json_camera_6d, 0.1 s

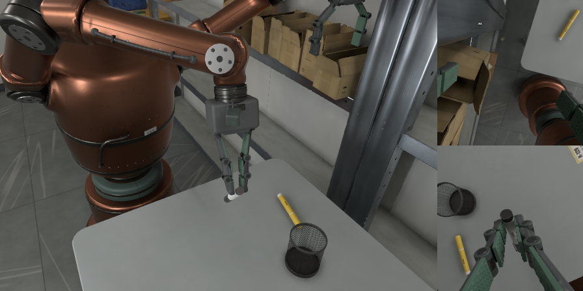R 38 80 681, 8 94 33, -96 16 -23, 16. L 308 -253 844, 0 81 59, -87 29 -40, 138. Camera 1412, 0 -81 -59
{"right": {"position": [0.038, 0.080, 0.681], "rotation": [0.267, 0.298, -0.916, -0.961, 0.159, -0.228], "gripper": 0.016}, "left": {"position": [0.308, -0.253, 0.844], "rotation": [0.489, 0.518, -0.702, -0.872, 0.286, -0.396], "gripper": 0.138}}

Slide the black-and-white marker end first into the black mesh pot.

{"right": {"position": [0.080, 0.074, 0.663], "rotation": [0.326, 0.102, -0.940, -0.930, 0.216, -0.299], "gripper": 0.008}, "left": {"position": [0.308, -0.253, 0.844], "rotation": [0.489, 0.517, -0.703, -0.873, 0.286, -0.396], "gripper": 0.138}}
